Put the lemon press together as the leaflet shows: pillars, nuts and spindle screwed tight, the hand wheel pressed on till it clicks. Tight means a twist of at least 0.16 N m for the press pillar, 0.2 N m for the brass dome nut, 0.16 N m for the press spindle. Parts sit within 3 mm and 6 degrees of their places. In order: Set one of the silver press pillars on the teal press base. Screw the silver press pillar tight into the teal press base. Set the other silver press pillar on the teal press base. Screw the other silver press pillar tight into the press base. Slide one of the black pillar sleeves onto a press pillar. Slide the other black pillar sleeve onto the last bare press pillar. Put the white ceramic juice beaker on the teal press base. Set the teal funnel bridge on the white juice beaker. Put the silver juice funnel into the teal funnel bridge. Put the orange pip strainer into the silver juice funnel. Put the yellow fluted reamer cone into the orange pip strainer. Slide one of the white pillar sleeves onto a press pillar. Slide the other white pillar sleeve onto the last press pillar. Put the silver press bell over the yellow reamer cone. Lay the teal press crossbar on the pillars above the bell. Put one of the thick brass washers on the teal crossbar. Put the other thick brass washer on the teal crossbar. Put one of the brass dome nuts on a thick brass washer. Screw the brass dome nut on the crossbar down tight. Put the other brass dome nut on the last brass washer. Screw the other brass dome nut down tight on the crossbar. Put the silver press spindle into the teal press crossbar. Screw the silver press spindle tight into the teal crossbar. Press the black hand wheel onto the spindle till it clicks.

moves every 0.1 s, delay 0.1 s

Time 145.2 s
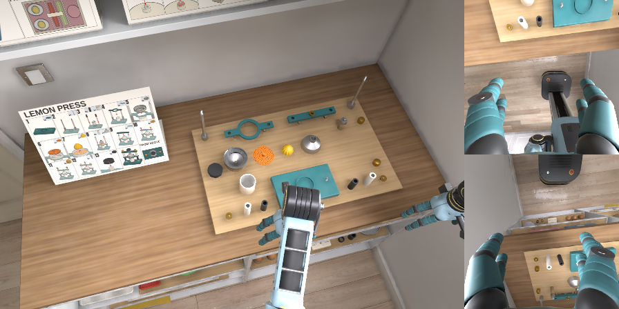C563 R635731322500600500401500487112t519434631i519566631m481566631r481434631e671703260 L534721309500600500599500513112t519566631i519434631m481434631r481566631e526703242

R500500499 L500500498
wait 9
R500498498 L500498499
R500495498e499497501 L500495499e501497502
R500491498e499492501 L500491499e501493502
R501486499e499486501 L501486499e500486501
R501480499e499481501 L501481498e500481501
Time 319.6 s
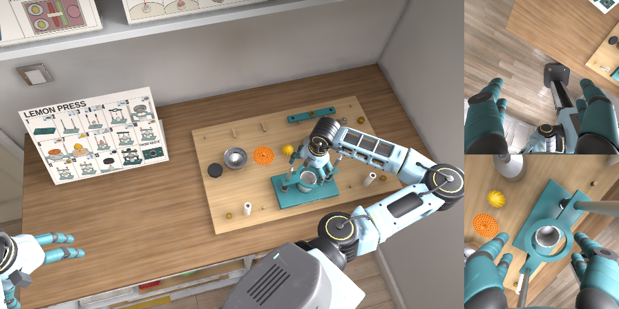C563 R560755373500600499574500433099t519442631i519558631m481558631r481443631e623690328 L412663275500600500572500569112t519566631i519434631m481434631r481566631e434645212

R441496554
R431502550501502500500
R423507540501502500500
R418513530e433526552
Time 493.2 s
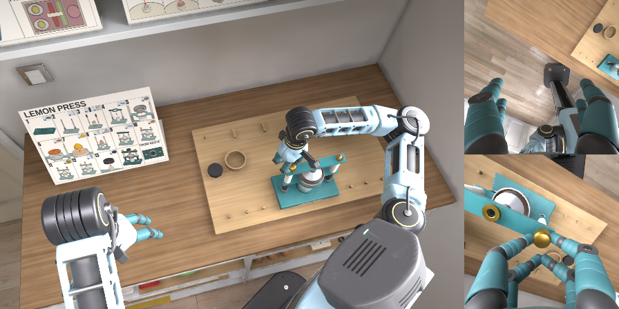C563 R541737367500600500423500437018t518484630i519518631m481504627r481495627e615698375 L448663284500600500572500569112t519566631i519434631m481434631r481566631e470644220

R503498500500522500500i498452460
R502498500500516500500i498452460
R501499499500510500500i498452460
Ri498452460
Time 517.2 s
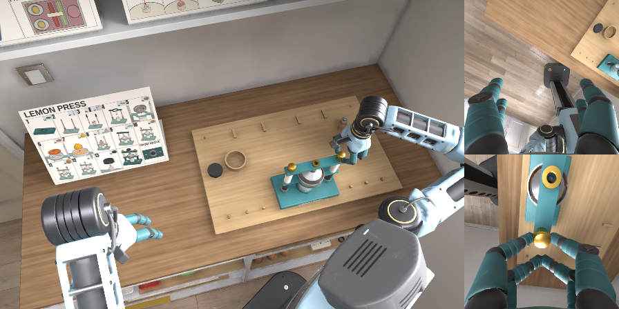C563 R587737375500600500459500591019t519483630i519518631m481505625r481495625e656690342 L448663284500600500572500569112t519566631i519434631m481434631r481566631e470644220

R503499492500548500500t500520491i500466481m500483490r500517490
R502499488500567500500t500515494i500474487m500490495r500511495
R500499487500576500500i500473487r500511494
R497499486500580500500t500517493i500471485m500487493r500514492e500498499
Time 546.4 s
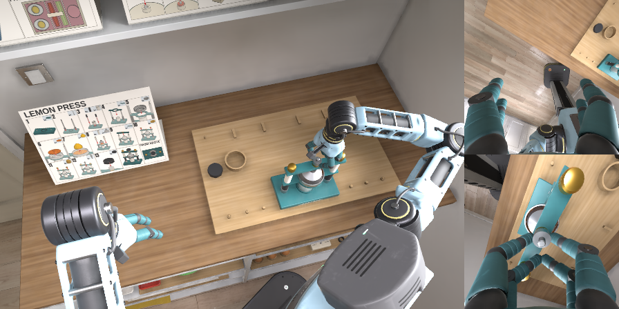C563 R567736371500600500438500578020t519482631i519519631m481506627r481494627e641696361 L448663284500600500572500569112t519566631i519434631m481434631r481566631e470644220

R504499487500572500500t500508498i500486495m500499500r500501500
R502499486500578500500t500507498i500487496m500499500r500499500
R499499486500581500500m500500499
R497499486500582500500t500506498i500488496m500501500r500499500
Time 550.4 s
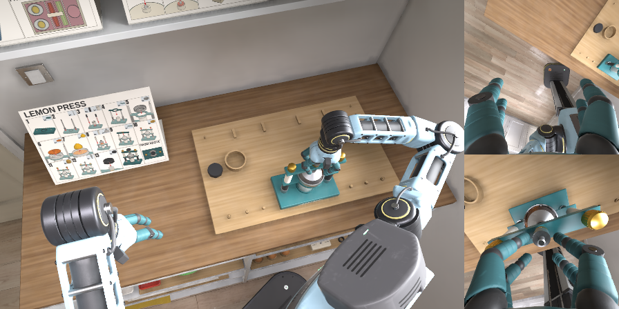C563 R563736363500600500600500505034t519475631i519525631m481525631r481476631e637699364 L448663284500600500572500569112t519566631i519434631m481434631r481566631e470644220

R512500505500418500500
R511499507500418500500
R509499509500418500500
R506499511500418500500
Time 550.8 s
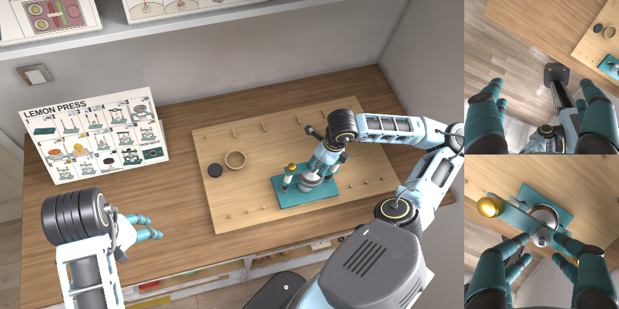C563 R567736365500600500560500580034t519475631i519525631m481525631r481476631e641696361 L448663284500600500572500569112t519566631i519434631m481434631r481566631e470644220

R503500512500418500500
R500500512500418500500t500505500i500495500m500495500r500504500
R498499512501418500500
R497499509501431500500t500505500i500495500m500495500r500504500
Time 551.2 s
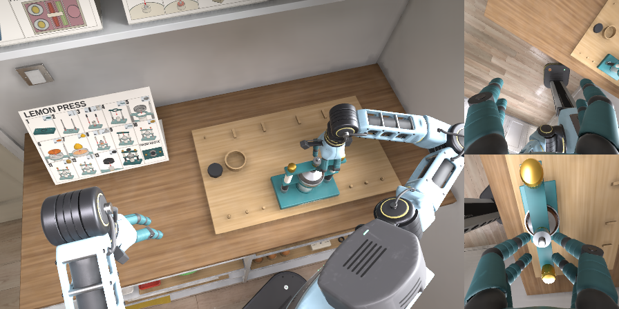C563 R568736369500600500478500598030t519477631i519523631m481523631r481477631e643695360 L448663284500600500572500569112t519566631i519434631m481434631r481566631e470644220

R497499505500454500500t500505500i500495500m500495500r500504500
Ri500495500m500496500r500504500
Rt500513495i500480492m500481492r500519493
Rt500524488i500463479m500466480r500534481
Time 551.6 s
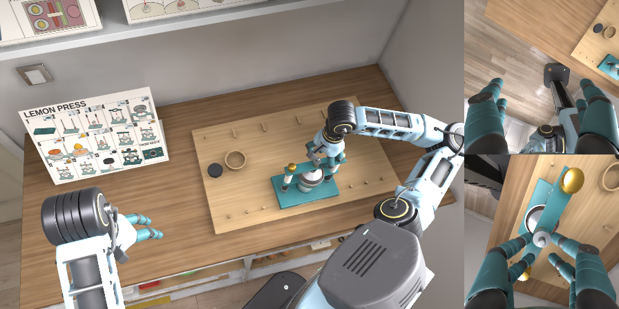C563 R567736371500600500434500575022t519481631i519520632m481518631r481482631e641696361 L448663284500600500572500569112t519566631i519434631m481434631r481566631e470644220

Rt499526486i500461475m500466478r500534478
Rt499520490i500467482m500483490r500517490
R502499497501513500500t500515493i500473487m500490495r500510494
R504499494501536500500t500514494i500476489m500492496r500508496
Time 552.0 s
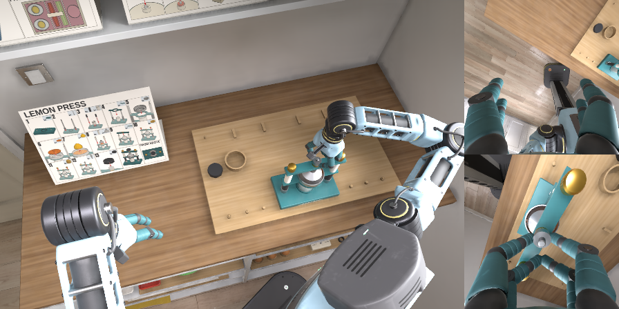C563 R567736371500600500433500575019t518483630i519518631m481505625r481495626e641696361 L448663284500600500572500569112t519566631i519434631m481434631r481566631e470644220

R505499490500558500500t500514494i500477489m500492496r500508496
R504499487500573500500i500476489
R502499486500579501500
R500499486500581501500i500475488m500491495r500509495
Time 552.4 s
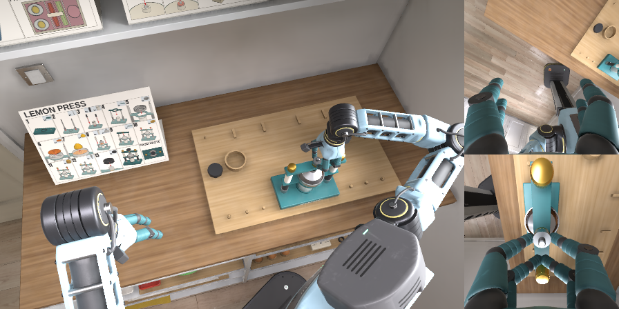C563 R568736369500600501485500599020t518483630i519519631m481505626r481494626e642695360 L448663284500600500572500569112t519566631i519434631m481434631r481566631e470644220

R497499486500582501500
R495499487500582500500
R492499489500582500500
R490499491500582500500t500515494m500490495r500510495
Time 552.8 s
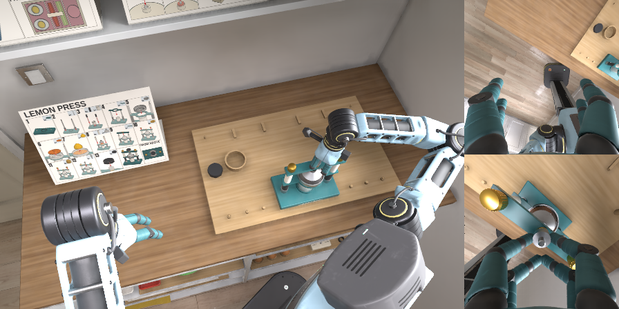C563 R567736365500600500566499575020t518482630i519518631m481505626r481494626e642695360 L448663284500600500572500569112t519566631i519434631m481434631r481566631e470644220

R489499493500582500500
R488499496500582501500e485512513
R488499498500582501500e485510511
R488499501500582501500e485509510
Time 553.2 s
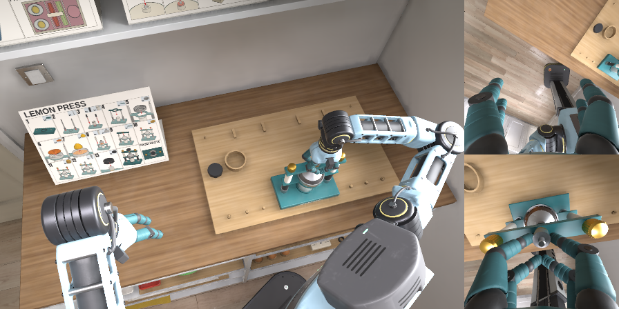C563 R563736364500600500600500498019t518482630i519518631m481505626r481494626e638699364 L448663284500600500572500569112t519566631i519434631m481434631r481566631e470644220

R489499504500582500500e485509510
R490499506500582500500
R492499508500582500500
R495499510500582500500i499474487m500489494r500511494
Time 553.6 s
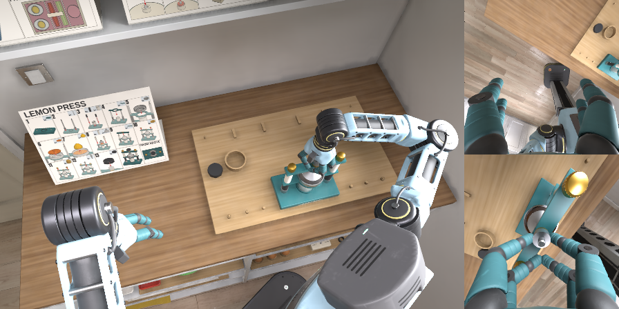C563 R560736365500600500563500423019t518482630i519518631m481505626r481494626e634702366 L448663284500600500572500569112t519566631i519434631m481434631r481566631e470644220

R497499511500582500500t500516493i499474487
R500499511501582500500i499474487
R503499511501583500500i499474487
R506499510501583500500
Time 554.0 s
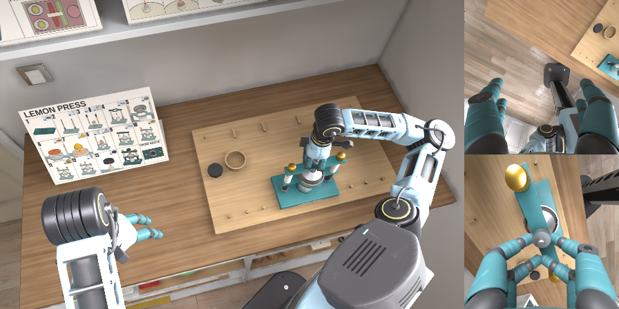C563 R559737369500600500482500402019t518482630i519518631m481505626r481494626e632703367 L448663284500600500572500569112t519566631i519434631m481434631r481566631e470644220

R508499509500582500500t501518493i499473486m500487493r500513493
R510499507500582500500i499472485r500514492
R509499504500568500500t500509497i499485494m500493497r500507497
R507499502500545500500t499500500i500501500m500501500r500499500
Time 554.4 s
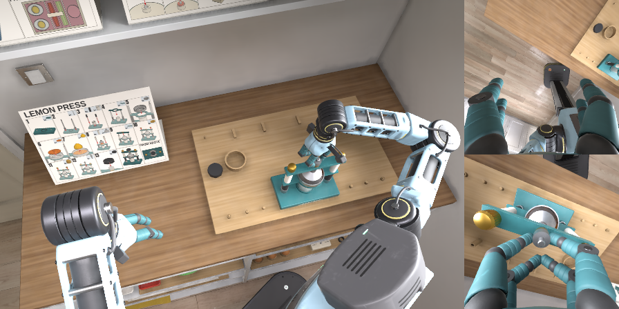C563 R561737372500600500413500451019t519482630i519518631m481505626r481494626e635701366 L448663284500600500572500569112t519566631i519434631m481434631r481566631e470644220

R502499499500509500500t499498500i500502500m500502500r500498500
R496499497500472500500t500496500i500504500m500504500r500496500
R492499494500444500500t500494500i500505500m500510502r500490502
R491499492500428500500t501494500i500505500m500513503r500488503
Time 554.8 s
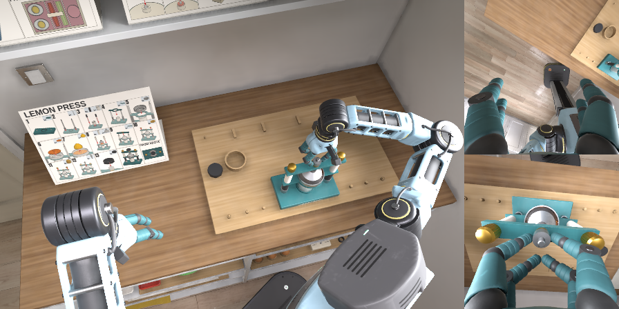C563 R561736372500600500409500459026t518479630i519521631m481508626r481491627e636701365 L448663284500600500572500569112t519566631i519434631m481434631r481566631e470644220

R492500490500422500500t500498501i500503501m500513504r500488504
R494500488500420500500i500501500m500510503r500491503e492503505
R496499487500419500500r500494502
R499499486500418500500m500504501
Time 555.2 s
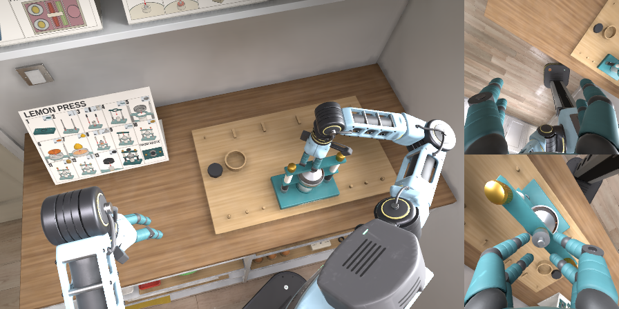C563 R559737369500600500467500405033t518475631i519525631m481522630r481478631e633703367 L448663284500600500572500569112t519566631i519434631m481434631r481566631e470644220

R502499486500418500500r500498500
R504500486500418500500t500499500
R507500488500419500500r500499500
R509500489500419500500
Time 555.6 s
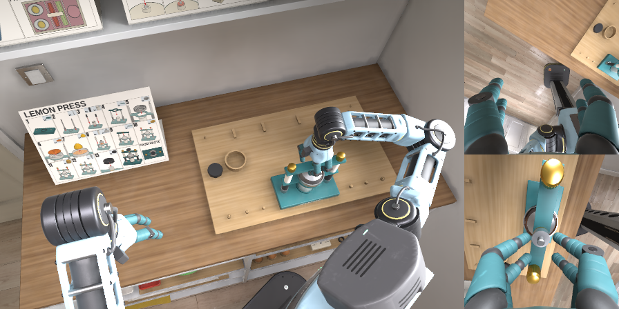C563 R559736366500600500551500414033t518475631i519525631m481524631r481476631e632703367 L448663284500600500572500569112t519566631i519434631m481434631r481566631e470644220

R511499492500419500500
R513499494500418500500
R514499497500418500500
R514500499500418500500
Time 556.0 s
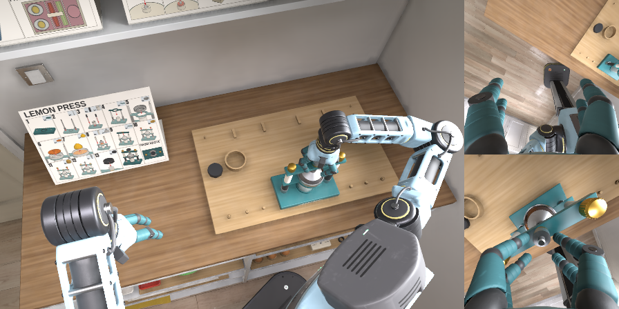C563 R562736363500600500599500483034t518475631i519525631m481524631r481475631e636701365 L448663284500600500572500569112t519566631i519434631m481434631r481566631e470644220

R513500502500418500500
R512499505500418500500
R510499507500418500500
R508499510500418500500
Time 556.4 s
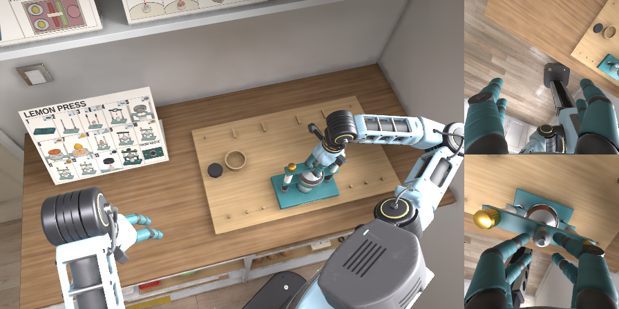C563 R566737364500600500576500565034t518475631i519525631m481524631r481475631e641697361 L448663284500600500572500569112t519566631i519434631m481434631r481566631e470644220

R506499511500418500500
R503499512500418500500
R501500512500418500500t500505500i500495500m500496500r500505500
R498500511500419500500
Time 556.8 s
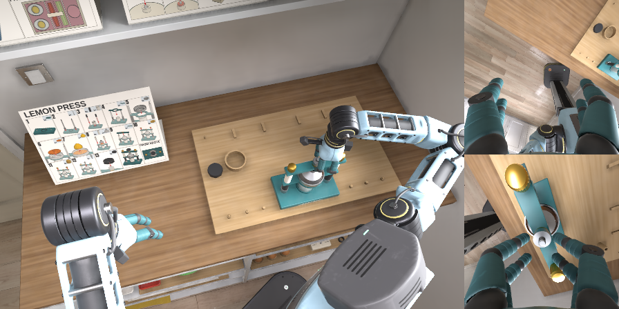C563 R568736368500600500499500600034t518475631i519525631m481524631r481475631e643694359 L448663284500600500572500569112t519566631i519434631m481434631r481566631e470644220

R497500509500432500500t500505500m500495500r500505500
R497499505500454500500t500505500i500495500m500496500r500505500
Rt500502500i500498500m500498500r500501500
Rt500509496i500486495m500487495r500513495
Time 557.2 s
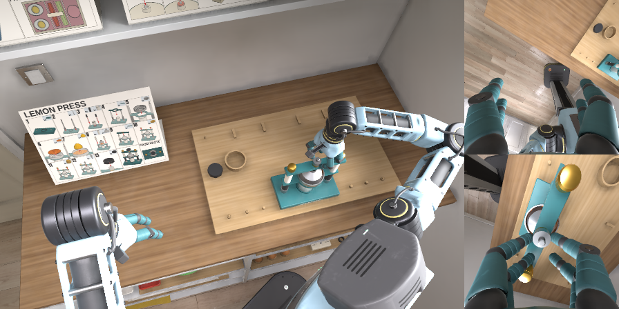C563 R567736371500600500437500578023t518481631i519520631m481519631r481481631e642696361 L448663284500600500572500569112t519566631i519434631m481434631r481566631e470644220

Rt500520491i500470485m500472486r500528486
Rt500526486i500461476m500465478r500536477
Rt500523489i500464479m500477486r500524485
R502499497501513500500t500522490i500466482m500482490r500518489
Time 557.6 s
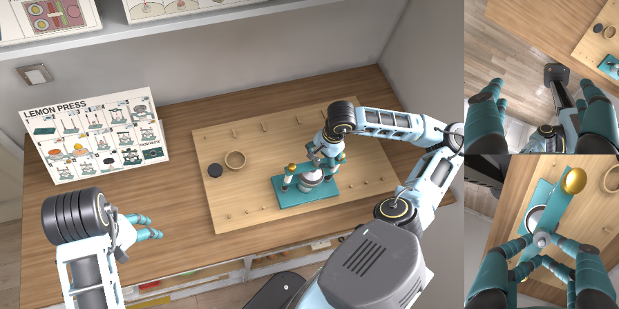C563 R567737371500600500433500574019t518483630i519519630m481505625r481495625e641696361 L448663284500600500572500569112t519566631i519434631m481434631r481566631e470644220

R504499494501536500500t501520491i500467483m500483491r500517490
R505499490500559500500t501520492i500468484m500484492r500516491
R504499488500573500500t500519492i500469485m500485492r500515492
R502499486500579500500i500470485m500486492
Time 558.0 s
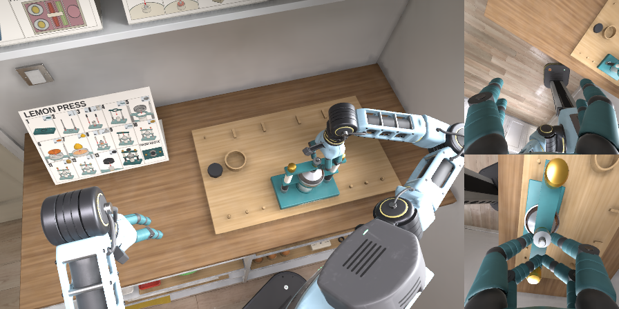C563 R568737370500600501465499594019t519483630i519519631m481505626r481495626e642695360 L448663284500600500572500569112t519566631i519434631m481434631r481566631e470644220

R499499486500581500500t500517493i500472487m500487493r500514493
R496499486500582500500t500516494i500473488m500489494r500512494
R494499487500582501500i500474488r500511494
R492499489500582501500t500515494i500475489m500490495
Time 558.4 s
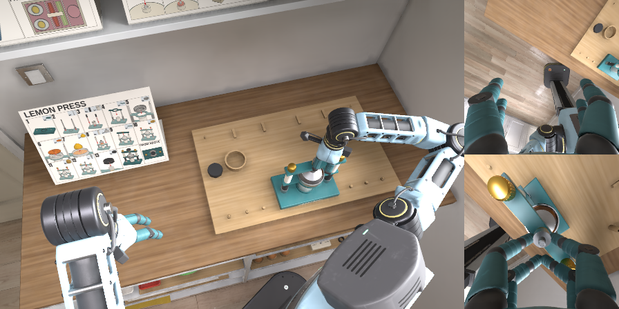C563 R567737366501600500548499588020t518483630i519519631m481506626r481495627e642695360 L448663284500600500572500569112t519566631i519434631m481434631r481566631e470644220

R490499491500582501500t500514495i500476490m500491496r500510495
R489499494500582500500m500492496r500509496e485513513
R488499496500582500500i500477490m500492496e484513513
R488499499500582500500t500513495i500478491m500493496r500508496e484511513
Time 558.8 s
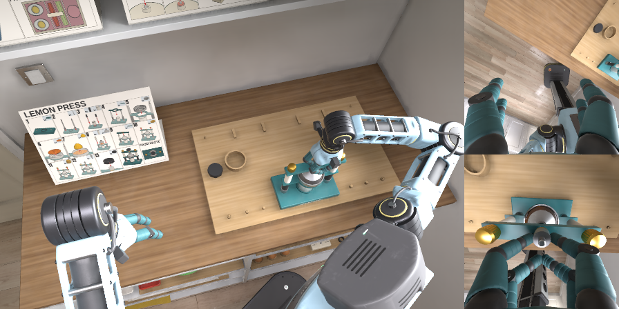C563 R564737364500600500598500520020t518482630i519519631m481506627r481494627e639698363 L448663284500600500572500569112t519566631i519434631m481434631r481566631e470644220

R488499501500582500500t500513496i500479492m500494497r500507497
R489499504500582500500t500512496i500480492r500506497
R491499506500582500500m500495498
R493500508501582500500i500481493r500505498
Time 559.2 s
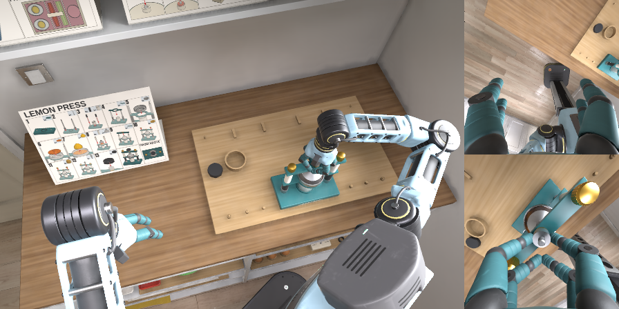C563 R560737365500600499578499438020t518482631i519518631m481506627r481494627e635701366 L448663284500600500572500569112t519566631i519434631m481434631r481566631e470644220

R495500510501582500500t501511496i500482493m500496498r500504498
R497500511501582500500i500483493m500497498
R500499511500582500500t501511497i500483494m500497499
R503499511500582500500i500484494r500503499
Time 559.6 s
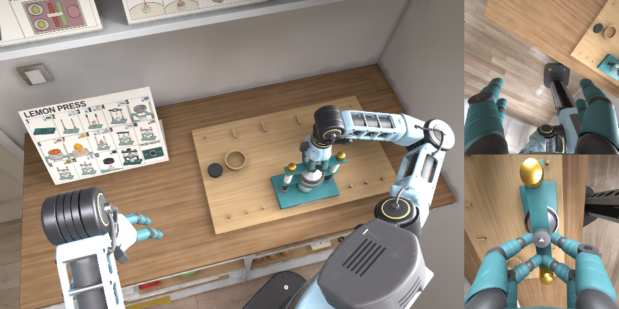C563 R559737368500600500503500400020t519482631i519518631m481507627r481494627e632703367 L448663284500600500572500569112t519566631i519434631m481434631r481566631e470644220

R506499510500582500500i500483493r500504498
R509500509500582500500
R511500507500583500500t500510497i500485495m500498499r500502499
R510500504500569500500t500505499i500492498m500499500r500501500
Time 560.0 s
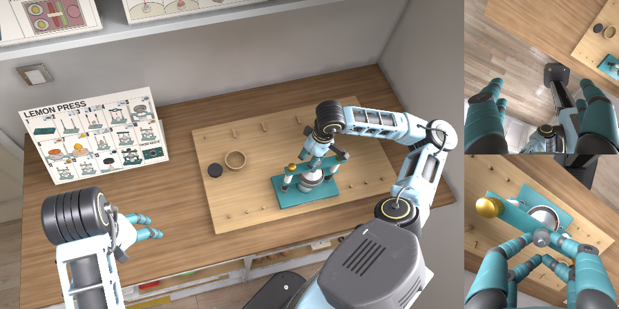C563 R560737372500600500426500433020t519482631i519518631m481507627r481494627e633702367 L448663284500600500572500569112t519566631i519434631m481434631r481566631e470644220

R507499501501545500500t500499500i500499500m500499500r500500501
R501499499501509500500t500498500i500502500m500502500r500498500
R496500497500472500500t500496500i500504500m500504500r500496500
R492500495500443500500t500493500i500507500m500511502r500488501
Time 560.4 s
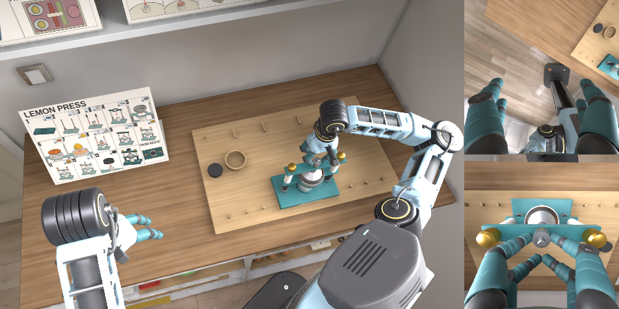C563 R562737372500600500404500471024t519480631i519520631m481508628r481492628e636700365 L448663284500600500572500569112t519566631i519434631m481434631r481566631e470644220

R491500492500427500500m500513503r500486503
R492499489500420500500t500498500i500502500m500512503r500488503
R494499487500418500500m500508502r500492502e492503505
R496499486500418500500m500505501r500495501e496501503
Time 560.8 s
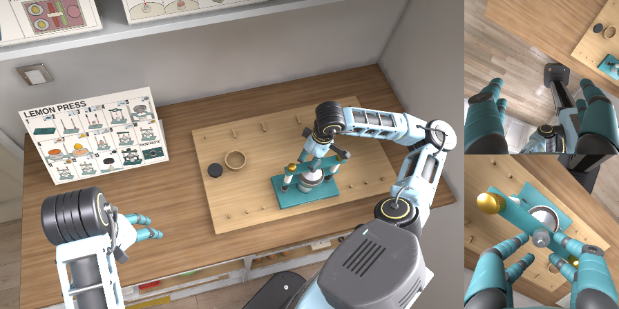C563 R559737370500600500449500414035t519474631i519526631m481521630r481479630e633703367 L448663284500600500572500569112t519566631i519434631m481434631r481566631e470644220

R499499486500417500500
R502500486500417500500m500502500r500498500
R505500487500417500500
R508500488500417500500
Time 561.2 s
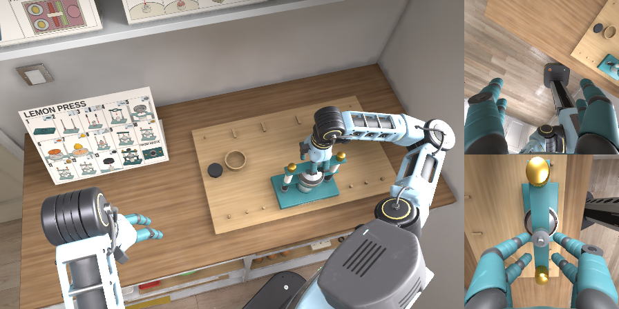C563 R559737366500600500534500406034t519475631i519525631m481524631r481476631e632703367 L448663284500600500572500569112t519566631i519434631m481434631r481566631e470644220

R510499490500417500500
R512499492500417500500
R513499494500417500500
R514500497500417500500
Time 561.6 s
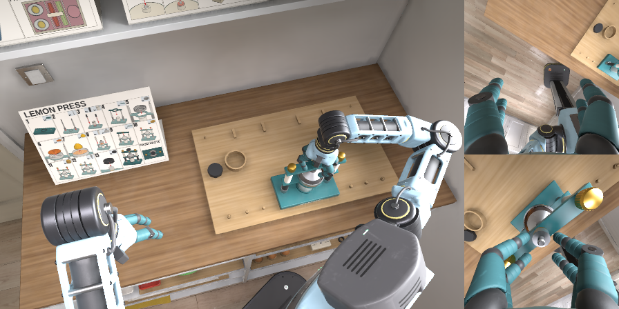C563 R562737364500600500594500466034t519475631i519525631m481525631r481475631e635701365 L448663284500600500572500569112t519566631i519434631m481434631r481566631e470644220

R513500500500417500500
R513499503500417500500
R512499506500417500500
R510499508500417500500
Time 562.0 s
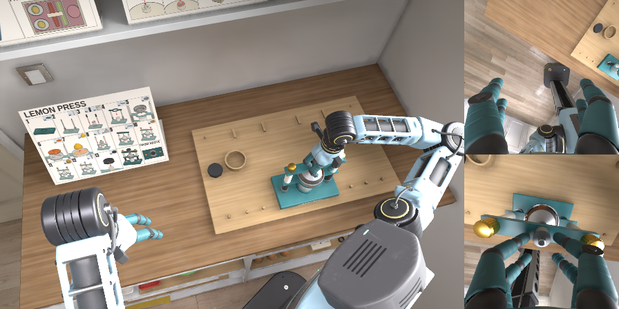C563 R566737364500600500586500551034t519475631i519525631m481525631r481475631e640697362 L448663284500600500572500569112t519566631i519434631m481434631r481566631e470644220

R508499510500417500500
R505499511500417500500
R503500512500417500500
R500500512501417500500t500512500i500487500m500488500r500512500
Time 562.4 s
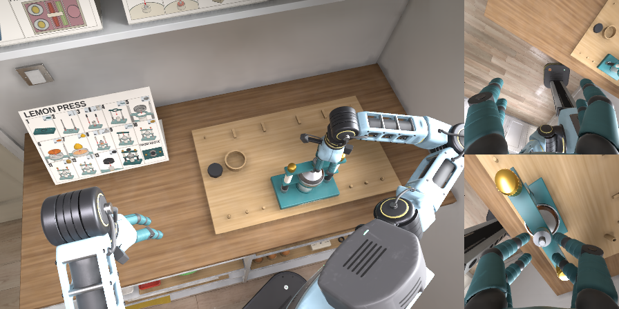C563 R568737367500600500515500599034t519475631i519525631m481525631r481475631e643694359 L448663284500600500572500569112t519566631i519434631m481434631r481566631e470644220

R497500512501417500500
R496499509501430500500t500512500i500488500m500488500r500512500
R496500505500453500500t500508496i500485493m500489495r500511495
R498500502t500521488i500465479m500473483r500527483
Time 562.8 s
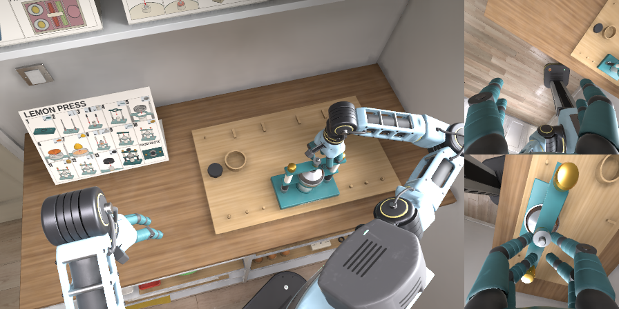C563 R567737371500600500438500578021t519482633i519520633m481513631r481487631e642695360 L448663284500600500572500569112t519566631i519434631m481434631r481566631e470644220

Rt500530480i500454465m500465471r500535471
Rt500531481i500455465m500470475r500530475
Rt500532480i500454463m500470475r500530475
Rm500470475r500530475
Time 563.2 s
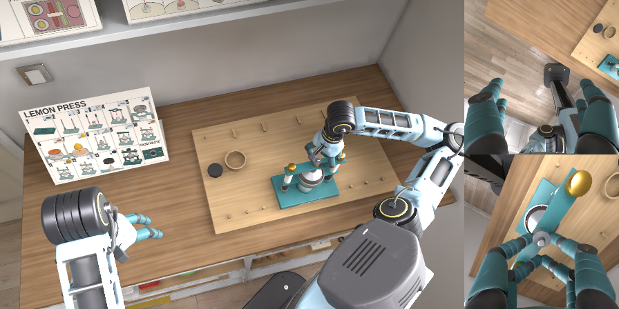C563 R567737372500600500427500569018t519483630i519518631m481505626r481495626e641696361 L448663284500600500572500569112t519566631i519434631m481434631r481566631e470644220

Rm500470474
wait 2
R503498495500523500500
R504498492500546500500
R505498489500565500500
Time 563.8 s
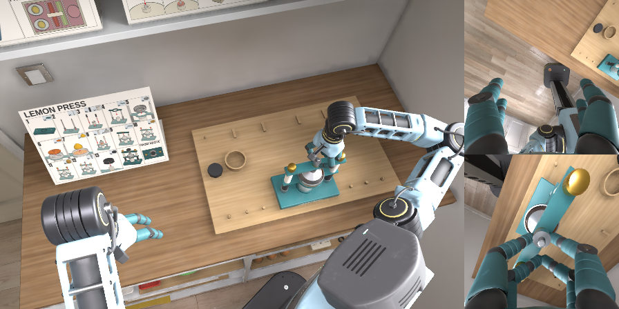C563 R567737371500600500435499576018t519483630i519518631m481505626r481495626e642696361 L448663284500600500572500569112t519566631i519434631m481434631r481566631e470644220

R504499487500573500500
R502499486500575500500
R499498486499577500500
R497498487499577500500
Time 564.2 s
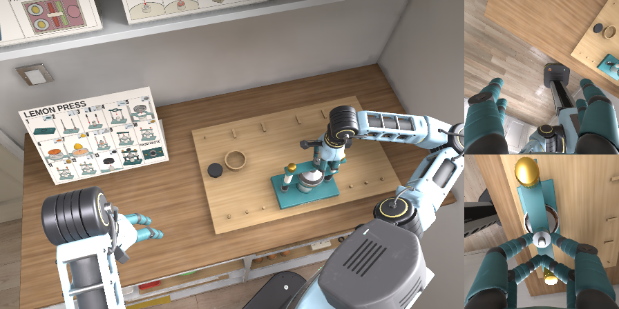C563 R568737368500600501504499600018t519483630i519518631m481505626r481495626e643694359 L448663284500600500572500569112t519566631i519434631m481434631r481566631e470644220

R495498488499577501500
R493498489500577500500i500454462
R491499490500577500500
R489499493500578500500
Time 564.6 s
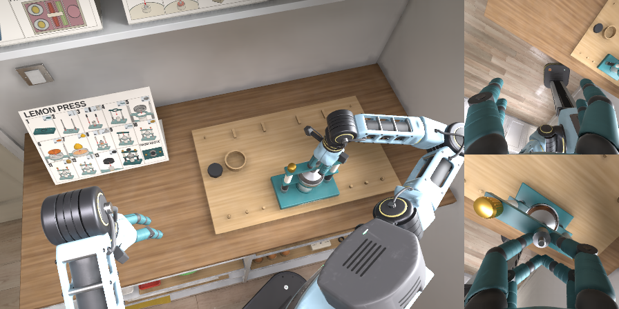C563 R566737365501600500576499565018t519483630i519517631m481505626r481495626e642696361 L448663284500600500572500569112t519566631i519434631m481434631r481566631e470644220

R489499495500578501500e487512512
R488499497501578501500e486510512
R488498500501577501500
R489498502501577500500
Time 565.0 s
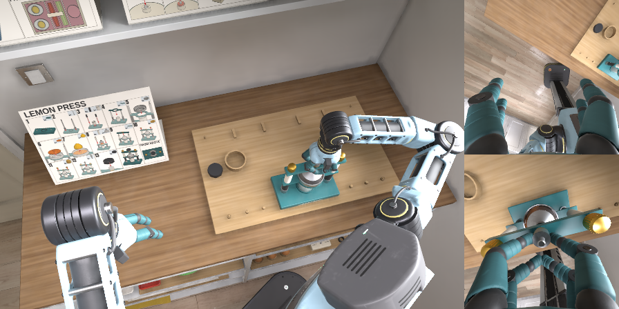C563 R563737363501600500599499489018t519483630i519517631m481505626r481495626e637700364 L448663284500600500572500569112t519566631i519434631m481434631r481566631e470644220

R490498505500577500500
R492498507500577500500
R493498508501577500500
R496498509501577500500
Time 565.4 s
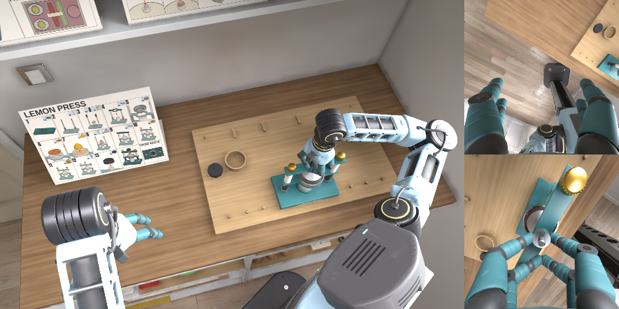C563 R559737365500600499560499420018t519483630i519517631m481505626r481495626e633702367 L448663284500600500572500569112t519566631i519434631m481434631r481566631e470644220

R498498510501576500500
R500498509501566500500
R502498507501556500500
R502498505501546500500
